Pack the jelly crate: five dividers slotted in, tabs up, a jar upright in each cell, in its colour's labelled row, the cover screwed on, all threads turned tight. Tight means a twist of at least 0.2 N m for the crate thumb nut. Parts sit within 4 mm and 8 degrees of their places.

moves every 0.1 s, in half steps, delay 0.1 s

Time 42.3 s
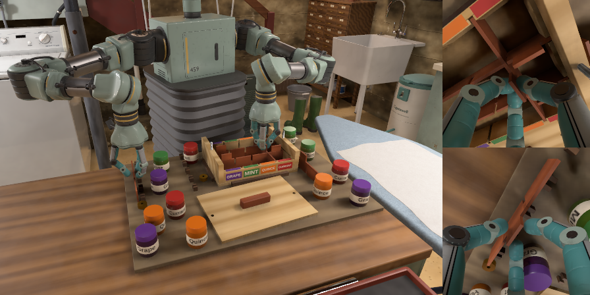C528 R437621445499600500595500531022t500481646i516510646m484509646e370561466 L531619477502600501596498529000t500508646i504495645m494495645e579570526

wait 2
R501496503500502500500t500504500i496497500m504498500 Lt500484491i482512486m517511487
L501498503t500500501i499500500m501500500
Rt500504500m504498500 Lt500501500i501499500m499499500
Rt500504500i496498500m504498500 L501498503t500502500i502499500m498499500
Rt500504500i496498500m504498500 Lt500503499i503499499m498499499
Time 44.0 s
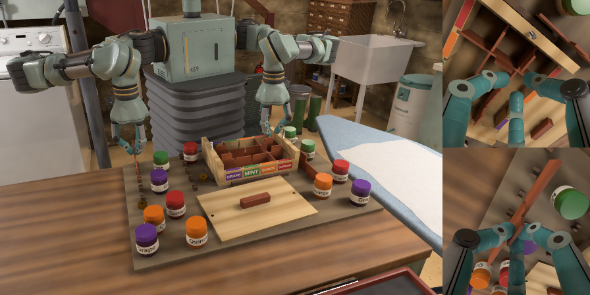C528 R441602446500600500595500531000t500490646i505504645m495504646e373556464 L536604474502600500599498484018t500517646i515491646m485492647e581555526

R611444541 L539506475500598500500e500484500
R614450544 L538506477500600500500
R612452544 L538504477500600500500
R613452545 L538502477500600500500
R613452545 L538504477500600500500
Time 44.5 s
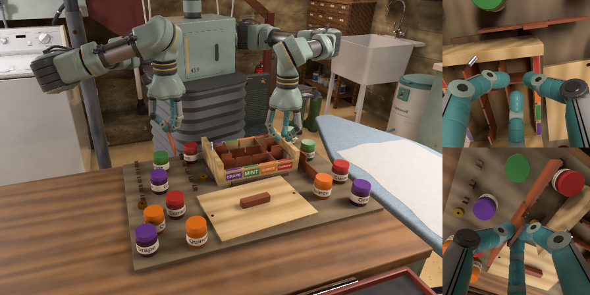C528 R465590454499600500595501531000t500490646i505504645m495504646e396552451 L544606467501600500560499420018t500517646i515491646m485492647e582550527

R614452544 L537504476499600502500
R614452544 L537506476500600500500
R614452544 L537504476500600500500
R613456543 L538504477500600500500
R608476542499500497500 L538504477500598500500
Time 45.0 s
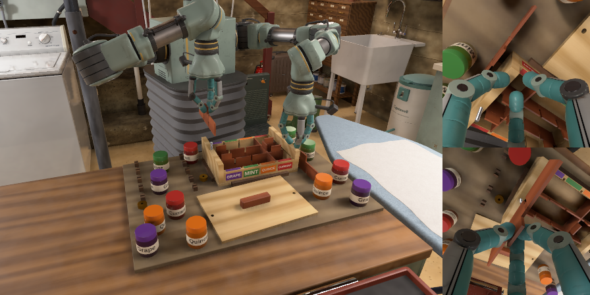C528 R491580463499600500595501531000t500490646i505504645m495504646e425545446 L553607461501600500487500401018t500517646i515491646m485492647e581546526

R597504537 L538504477500598500500
R566552527 L537504476500598500500
R532592513 L537506476500598500500
R504616505 L531508477500590500500
R497616501 L526510481500580500500
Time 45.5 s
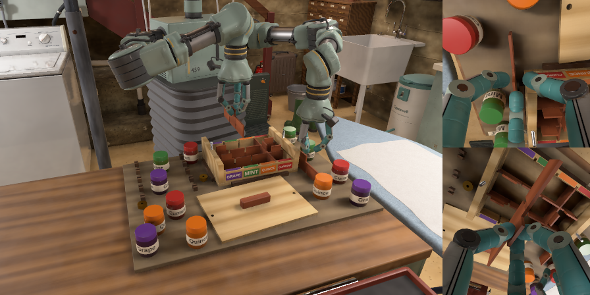C528 R508589469500600500595500531000t500490646i505504645m495504646e444548447 L561609455500600500423500436018t500517646i515491646m485492647e579544524

R496594502 L518516486500560500500
R498568503 L513522494500540500500
R500536504 L507518500498520499500
hold
R501502503
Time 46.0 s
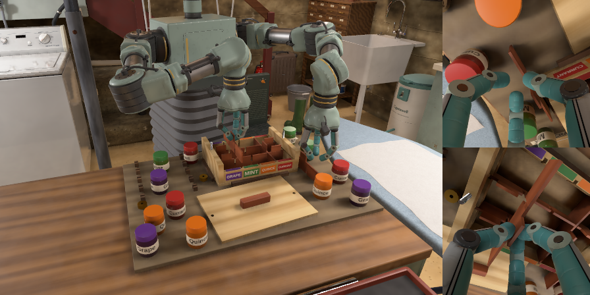C528 R507606469500600500595500531000t500490646i505504645m495504646e442562447 L565613452500600500405500468018t500517646i515491646m485492647e576546522

L498496503500500500500
R499498502
hold
hold
hold
L498498503
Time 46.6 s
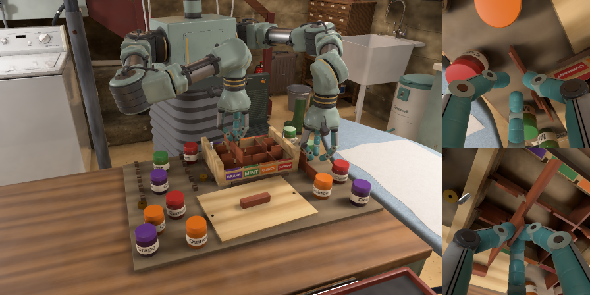C528 R507606469500600500595500531000t500490646i505504645m495504646e442563447 L565613452500600500405500469018t500517646i515491646m485492647e576546522

R496498502
hold
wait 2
R499506502 Lt500502500i502499500m498499500
R500514500500498500500
hold
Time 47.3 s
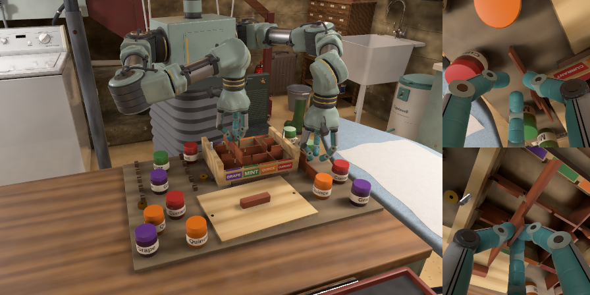C528 R507607469501600500595499531000t500490646i505504645m495504646e442563447 L565613452500600500405500469019t500518646i515491646m485492647e576546522

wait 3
R500498504
hold
R500502504
R499504502
R499508502
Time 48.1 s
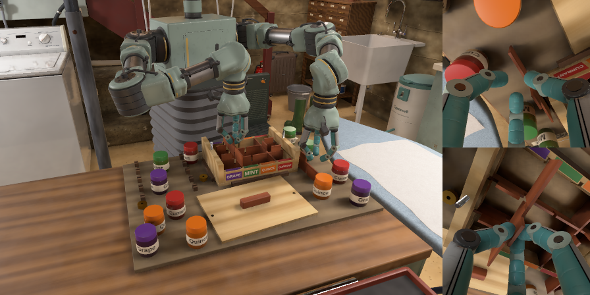C528 R507609469500600500595499532000t500490646i505504645m495504646e442565447 L565613452500600500405500469022t500519646i516490646m483491647e576546522

R499508502
hold
Ri468480467
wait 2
R501488503
R499478502
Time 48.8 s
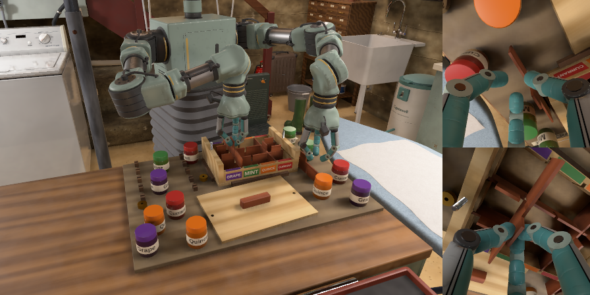C528 R507610469500600500595499532000t500491646i505504645m495504646e441566447 L565613452500600500405500469022t500519646i516490646m483491647e576546522

R501478503
hold
hold
hold
R499500502
R498502503497498501500
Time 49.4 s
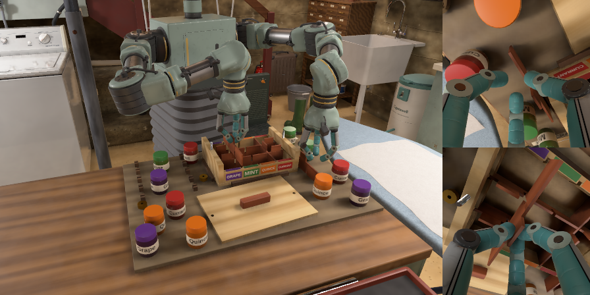C528 R507608469500600500595499532000t500491646i505504645m495504646e442564447 L565613452500600500405500469022t500519646i516490646m483491647e576546522

R498506503
R498506503
R499506502
R499504502
R499504502
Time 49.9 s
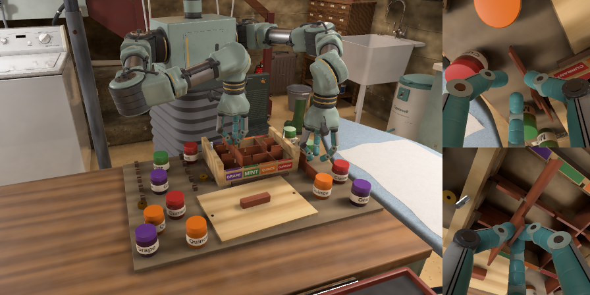C528 R507609469500600499594500533000t500491646i505504645m495504646e442564447 L565613452500600500405500469022t500519646i516490646m483491647e576546522

R499504502
hold
R501500503
hold
hold
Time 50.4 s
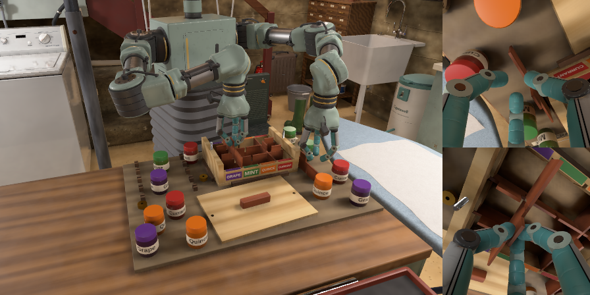C528 R507610469500600499594500533000t500491646i505504645m495504646e442565447 L565613452500600500405500469022t500519646i516490646m483491647e576546522

hold
R499504502
R499512502
R499516502
R499514502500502500500
R499508502
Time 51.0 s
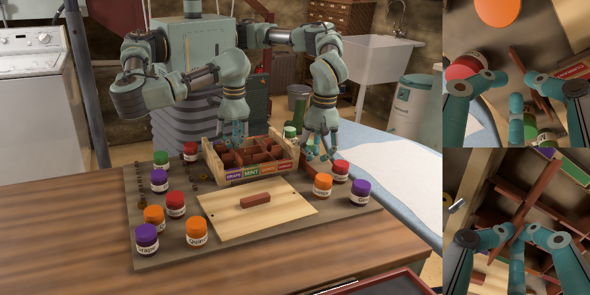C528 R507613468500600499594500533000t500491646i505504645m495504646e441567447 L565613452500600500405500469022t500519646i516490646m483491647e576546522

R498506503
R500506504
R500506504
hold
hold
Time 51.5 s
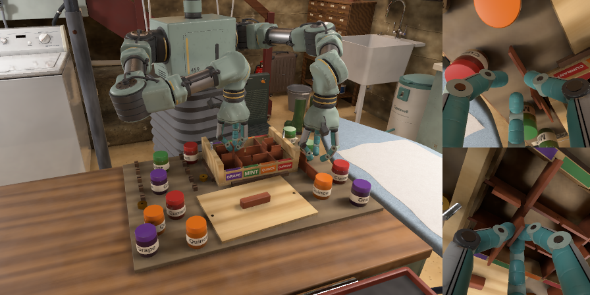C528 R507615469500600499595500532000t500491646i505504645m495504646e441568447 L565613452500600500405500469022t500519646i516490646m483491647e576546522

R499498502
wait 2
R499504502 L497512505
R499510502 L497528505
R499516502 L497544505
R501514503 L498546503
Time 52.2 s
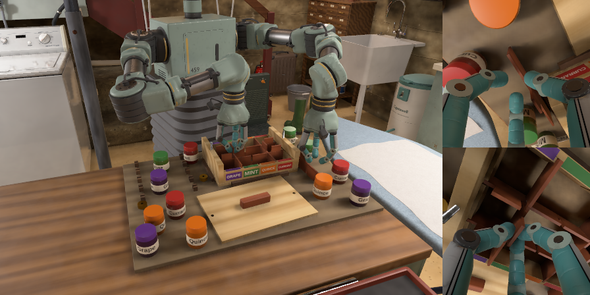C528 R507617469500600499595500532000t500491646i505504645m495504646e441569447 L565616453500600500405500469022t500519646i516490646m483491647e576547522

R501508503 L498542503
L498534503e494534494
L500520504e496528495
R498498503
hold
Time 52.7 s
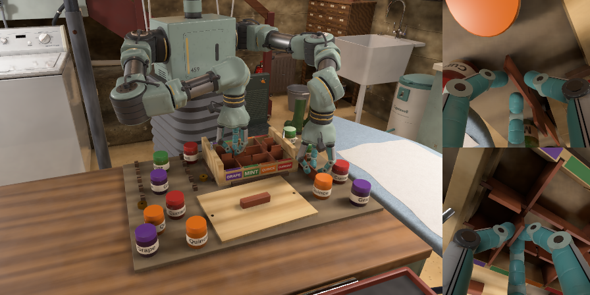C528 R507618469500600499595500532000t500491646i505504645m495504646e441571448 L564625453500600500405500469022t500519646i517490646m483491647e576554522

hold
Rt500522486i474484477m526484477 Lt500496500i497502500m504502500
R499496502t500508496i490494494m510494494 L499498502500502500500t500495500i496502500m505502500
Rt500499500i501500500m499500500 Li496502500m505503500
Rt500498500i502501500m498501500 Lt500495500i496503500m505503500
Rt500497499i502501499m498501499 Lt500495500i496503500m505503500
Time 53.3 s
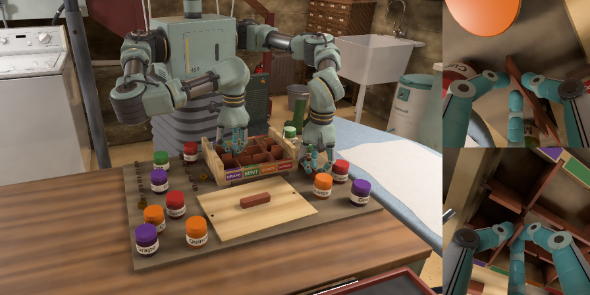C528 R507618469500600499595500532001t500489646i506505646m494505646e441571448 L565625452500600500405500469014t500515646i513492646m487492647e576554522

R501494503t500497499i503501499m497501499 Lt500495500i496503500m505503500
R501476503t500494500i506503500m493503500 Lt500501500i496503500m503502500
R499450502i507503501m493503501 L498492503t500501500i495503500m500501499
R497422498t500498501 L500472504i495503500
R491410487500504500500 L500446504498498499500i495503499
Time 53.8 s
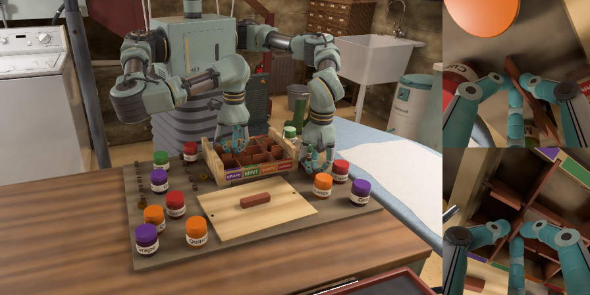C528 R507615469500600499595500532015t500482646i512508646m488508646e441568447 L564625452500600500405500469006t500513647i509495647m492495647e576554522

R474434458500518500500 L500412504t500487493i486508490m515509491
R455468425500532500500 L498388503t500476485i475515477m529516478
R441498399500542500500 L496368502t500469478i468520466m536521466
R435508388500546500500 L493366503502500501500t500471480i468519467
R434512387500546500500 L478376505
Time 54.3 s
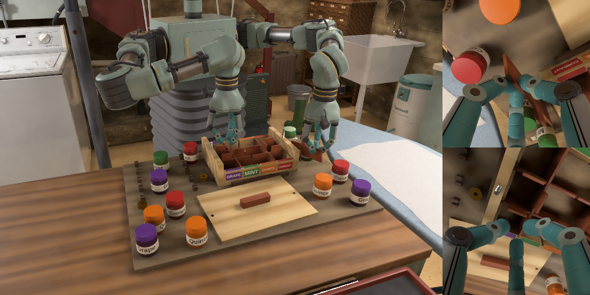C528 R500603457500600499599500517018t500483647i515509646m485509647e433560446 L565606453501600499405500469000t500511646i504497645m494497645e576542523

R435510388500546500500 L458402511m533519468
R437510390500546500500 L426456520
R437508390500546500500 L401510525
R437510390497546501500 L386548527
R437508390497546501500 L381558527
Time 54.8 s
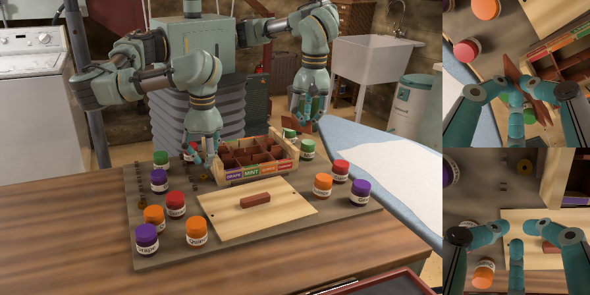C528 R486606431500600501598500481018t500483647i515509646m485509647e418561446 L553589455500600500405500469000t500511646i504497645m495497645e573531523

R437510390497548501500 L384556526
R437508390500548500500 L391554526
R437508390500546500500 L411544522
R439508391500546500500 L433532517
R441508392497544501500 L462516512
